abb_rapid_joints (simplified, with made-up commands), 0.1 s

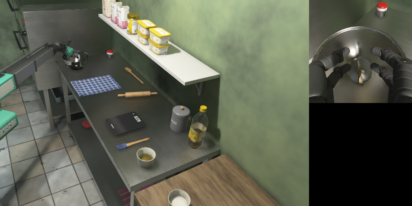R joints -93 183 208 -12 -37 106, 23 1067 132, 8 81 -58, 99 -11 -1, 39, tips 19 -27 147, 18 28 147, -18 28 147, -18 -28 147. Torso joints 845. Camera 1060 -688 1039, -15 81 -56, 97 24 9
MoveAbsJ [-93.1,182.5,207.6,-11.8,-36.7,105.6], v10, fine, tool0;
g_MoveTo 38.9;
Set_thumb [18.5,-27.4,147.0];
Set_index [18.4,27.5,146.9];
Set_middle [-18.4,28.0,146.8];
Set_ring [-18.4,-27.9,146.7];
Set_torso [845.3];

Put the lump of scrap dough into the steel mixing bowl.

MoveAbsJ [-92.7,173.8,198.5,-24.8,-35.0,120.4], v600, fine, tool0;
g_MoveTo 39.1;
Set_thumb [18.5,-27.5,147.0];
Set_index [18.4,27.6,146.8];
Set_middle [-18.4,28.1,146.7];
Set_ring [-18.4,-27.6,146.6];
